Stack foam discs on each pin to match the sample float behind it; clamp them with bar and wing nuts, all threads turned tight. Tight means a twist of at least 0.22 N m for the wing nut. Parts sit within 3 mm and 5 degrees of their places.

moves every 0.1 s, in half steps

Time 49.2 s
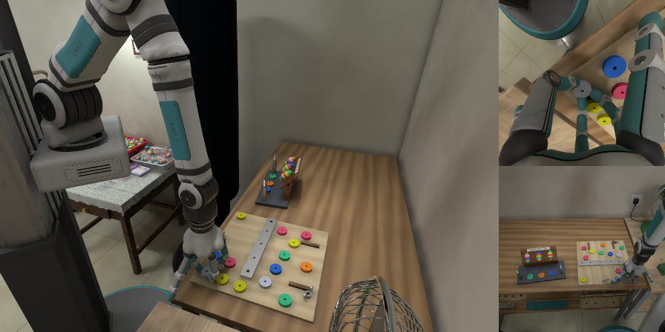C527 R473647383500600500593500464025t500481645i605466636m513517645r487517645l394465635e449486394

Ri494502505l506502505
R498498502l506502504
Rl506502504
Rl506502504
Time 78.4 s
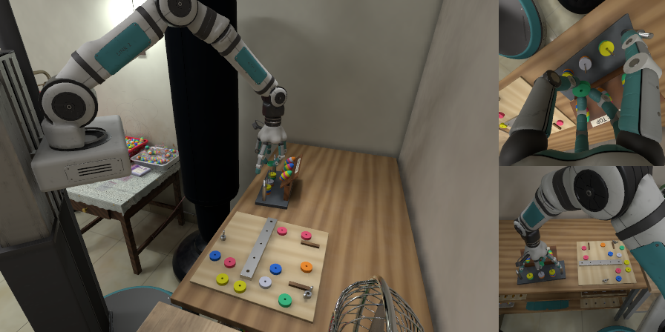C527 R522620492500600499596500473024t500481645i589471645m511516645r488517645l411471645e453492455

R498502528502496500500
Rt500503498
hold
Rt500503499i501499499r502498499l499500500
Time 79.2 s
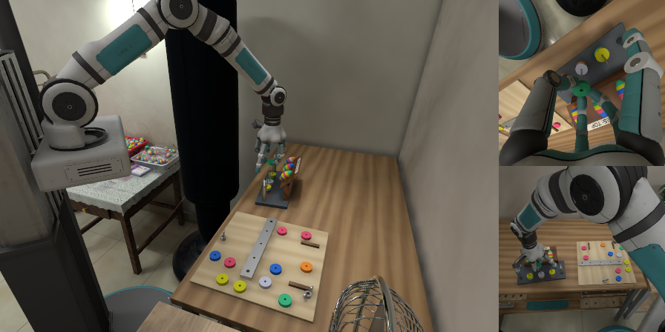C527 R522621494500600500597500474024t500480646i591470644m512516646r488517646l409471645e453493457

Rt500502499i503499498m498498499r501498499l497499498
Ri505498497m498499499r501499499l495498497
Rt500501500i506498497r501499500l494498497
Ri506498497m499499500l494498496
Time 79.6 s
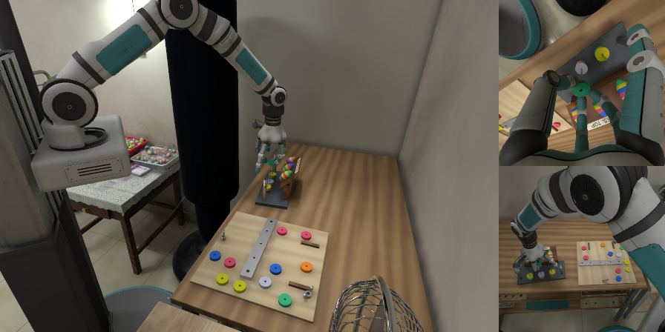C527 R523621494500600500597500474025t500479646i596468641m511517646r488517646l404469641e453493456

R498508498i505498497r501499500l495498497
R498524498i504499497l495498497
R498534500i505499497m500499500r500499500l495498497
R500534500t500501500i505499497l496499497
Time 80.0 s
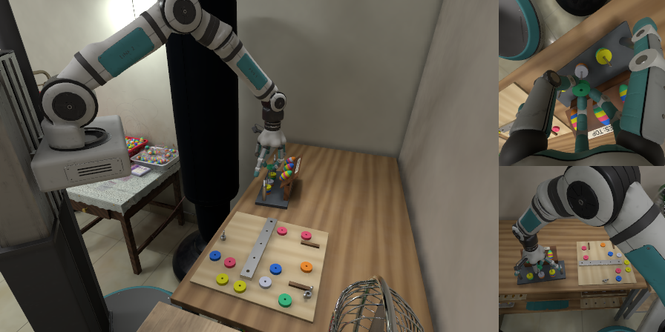C527 R523626494500600500597500474026t500479646i602467638m512517647r488518646l398467638e455496457

R498536498i505498497l496499497
R498544498i504499497r499499500l496499497
R498550498t500501499i503499497m500499500r499500500l496499497
R500548498i504499496l497499497
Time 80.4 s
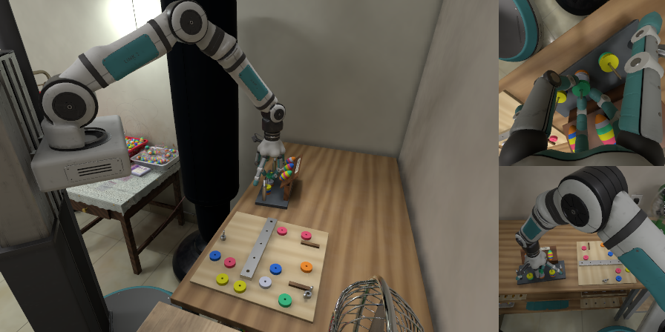C527 R523637494500600500597500474027t500479647i605466636m512517647r487518647l393465634e458501459

R500536498i503499498l499500499
R499518496t500500501i502499499m500500499r501500500l502500501
R498504498r501500500
Rt500499500m501501500r500501500
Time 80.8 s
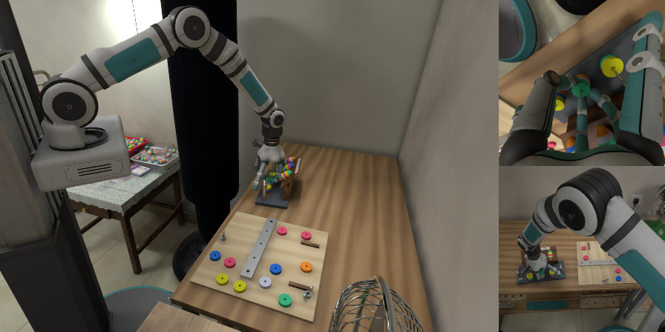C527 R523640494500600500597500474028t500478648i606466635m512517646r487519647l394465635e459505460

Rt500499500r499501500
Rt500498500m501502501
Rt500496500m503504500r497503500
R498496498i502499498l499500500
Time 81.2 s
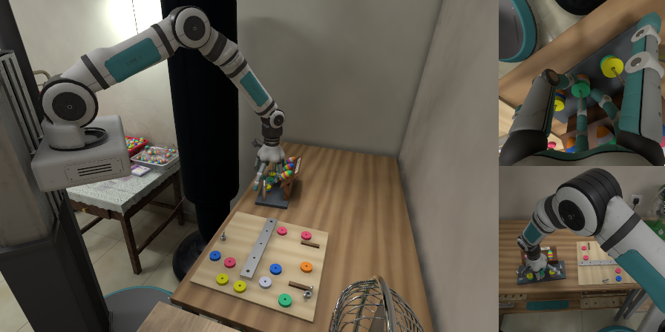C527 R523641494500600500597500474032t500476647i605466636m513519647r486520647l395465635e459505460

R498478498i505499496l496499498
R501452496i504499496l495499496
R499426496i507498494l495499496
R499410494
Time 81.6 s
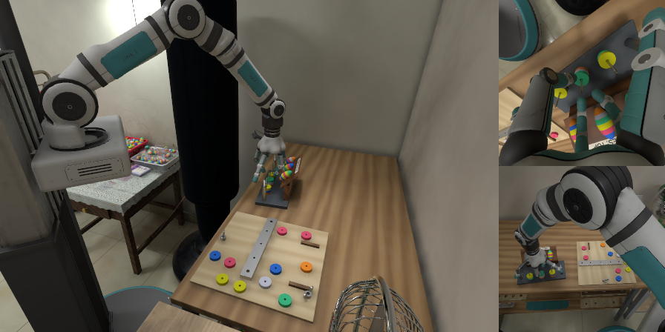C527 R523629494500600500597500474037t500473647i610464632m515521647r484522647l389464631e457499458

R498422471t500497500m502503500r498502500l497499498
R498448439
R497476407
R496492384m501501500
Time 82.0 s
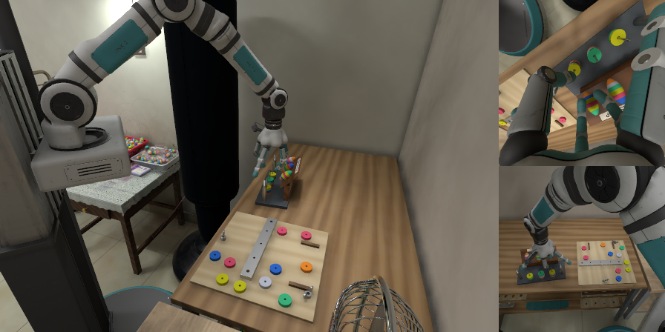C527 R522620479500600500597500474043t500471647i612464630m517524647r482524647l389464631e452489451

R495504374l498499498
R495510372i500500499
R495518372
R495522374l500500499
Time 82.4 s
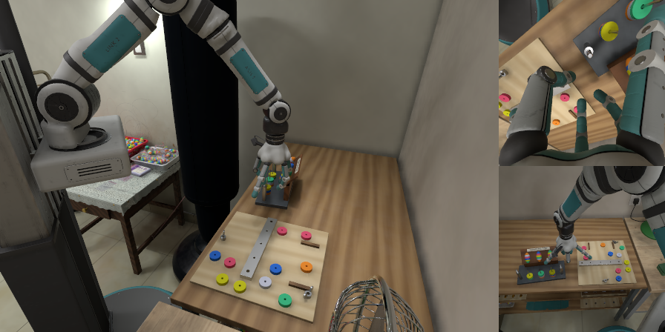C527 R521623451500600501597500474043t500471647i610464632m517524647r482524647l387463629e453485438

R495524374
R495524374i502499498
R493526376i502499498
R495526376l500500501
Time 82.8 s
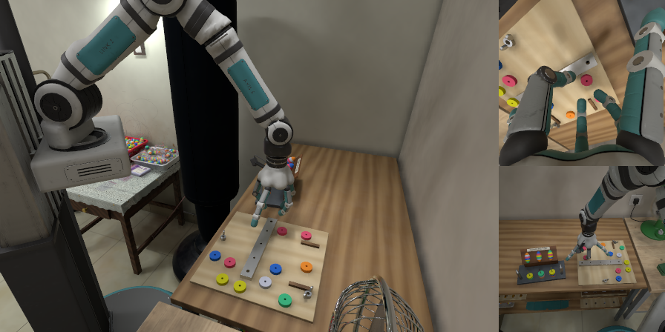C527 R521628428500600501597500474043t500471647i608465633m517524647r482524647l388463629e456486425

R495526376i504499496
R495524376l500500501
R495522378
R494524384
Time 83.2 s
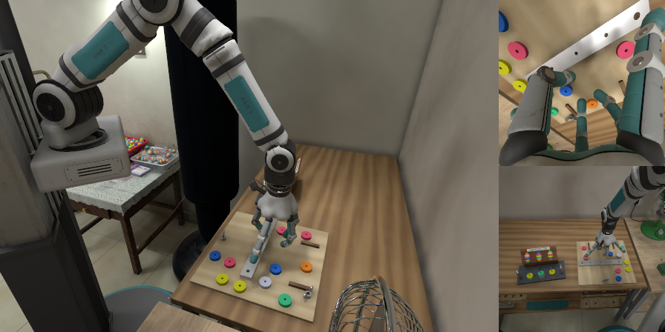C527 R520634398500600501597500475043t500471647i609465633m517524647r482524647l388464630e458490411

R495518406l499500499
R497512435
R499506465
hold
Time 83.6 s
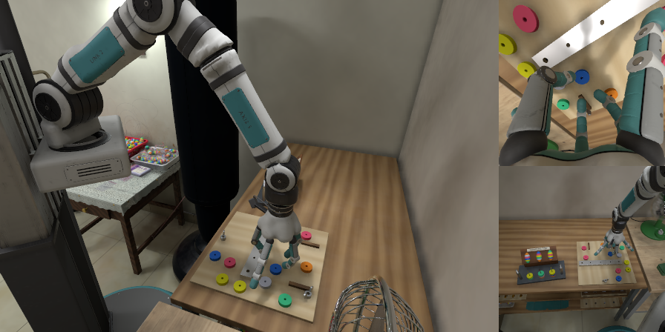C527 R519637385500600501597500475043t500471647i608465633m517524647r482524647l389464631e459494403

R498498500
hold
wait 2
R498496502
R497496504
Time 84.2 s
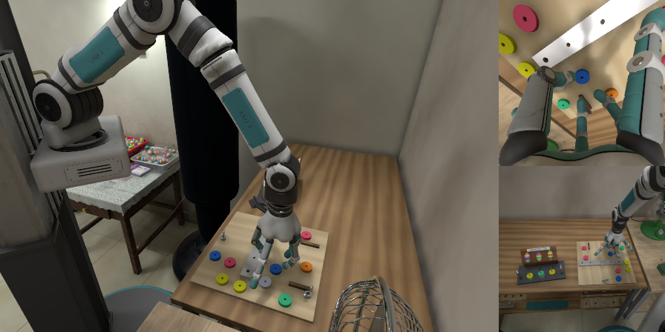C527 R519637385500600500597500474043t500471647i608465633m517524647r482524647l389464631e459494403

hold
hold
hold
R496518501
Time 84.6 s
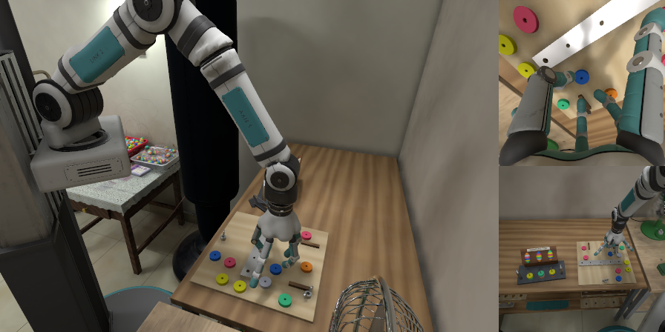C527 R519637386500600500597500474043t500471647i608465633m517524647r482524647l389464631e459494403

R496538501t500503500m499499500r502498500
R498544502t500506500m497496500r504496500
R500536500t500506500
R498522500t500505500m497496500r503495500
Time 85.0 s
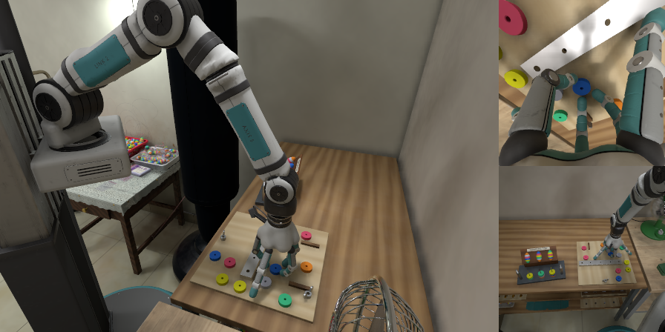C527 R519646386500600500597500474034t500476647i608465633m515521647r485521647l389464631e463499402

R498508500t500502499m500499500r501498499
R498502500t500506497i503499497m498497498r503496498l500500499
Rt500501500i502499498m498498500r501499500l498499498
Rt500502499i504499496m499498499r501498499l498499498
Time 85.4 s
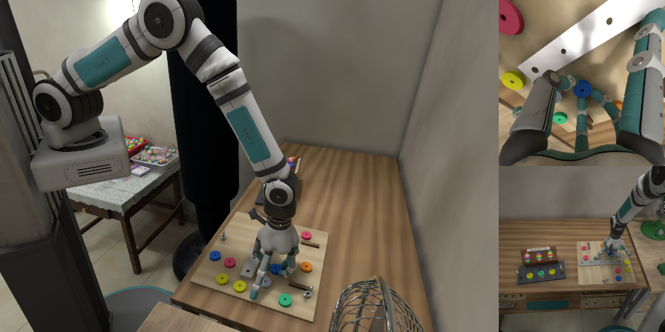C527 R519647386500600500597500474029t500479646i608465634m514519646r487518646l390464632e463500402

Rt500505498i502499498m497496498r503496498l499500499
R498494502t500505498i499500501m498497498r502497498l504501504
R497474504t500505498i497501503r503497499l506502505
R499452510t500505497i496501503m498496498r503496498l506502505
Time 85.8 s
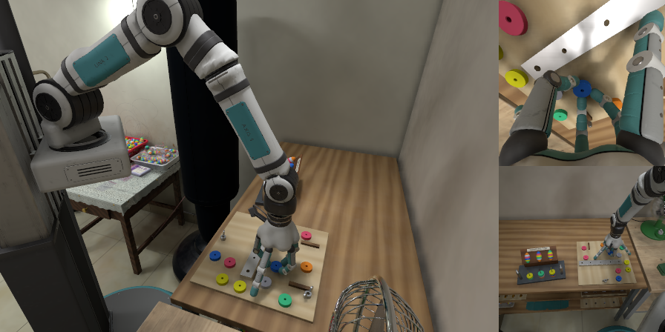C527 R519644386500600500597500474027t500480646i606466635m513519646r487518646l394465635e463499402

R500444540i495502504l506502504
R502446575t500504498i496501503l506502504
R504458602t500505499i495501503m497496499l505502504
R504466616t500506497i497501502m496496498r504495497l506502504
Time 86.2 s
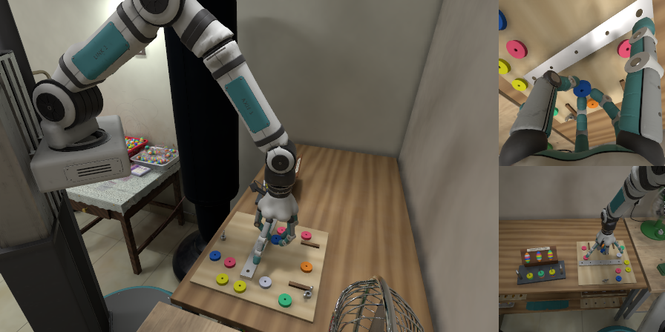C527 R520634404500600500597500474026t500481646i600467640m513518646r488517646l400467640e459491411

R505470622i497501502
R505472622t500505497i496502502m498496498r503496498l502500501
R505472622t500503499i497501502m498497499l501500500
R505470622i498501501l501500500
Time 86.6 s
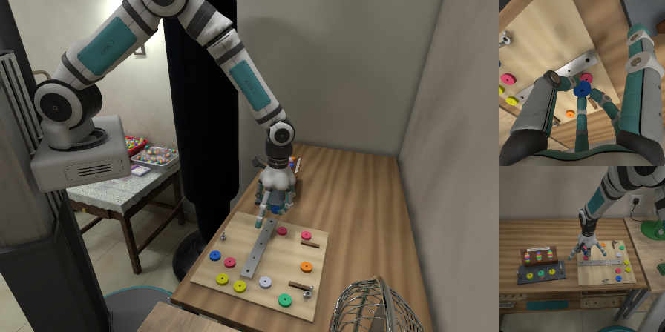C527 R522627430500600499597500474025t500481646i596469642m513518646r488517646l404469642e457487425

R505470622i497501501
R505472622i499500501m499498499r502497499l502501501
R505474622t500503499i499500500r501498499
R506476620t500502499i501500499m500499499r501499499l499500499
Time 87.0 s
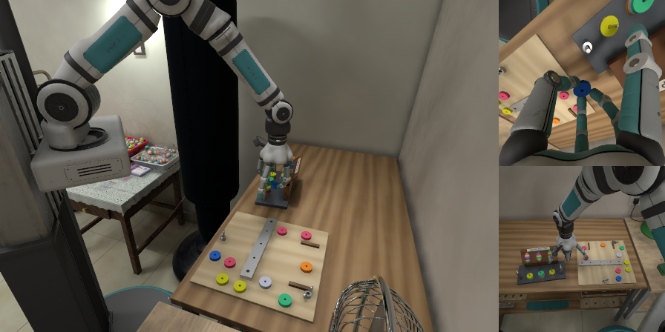C527 R523622457500600499597500474025t500481646i595469643m513518646r488517646l406469643e454486438

R505482622t500501500i504499497r501499500l496499497
R505486622i506498496m500501500r501500500l493498496
R507490624i507498496l493498496
R507494622t500501499i506498496l494498496
